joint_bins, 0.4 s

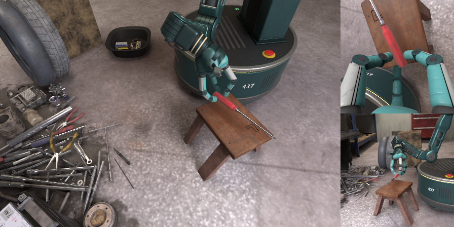R joints -53 14 110 70 -106 113, 166 381 259, -30 30 -90, 80 -43 -41, 25, tips 0 -18 149, 20 12 151, -19 11 150. Torso joints 14. Camera 353 798 719, -4 -62 -79, -99 11 -4

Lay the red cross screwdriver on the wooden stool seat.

126 124 109 122 134 111 18 128 128 128 128 128 128 128 128 128 128
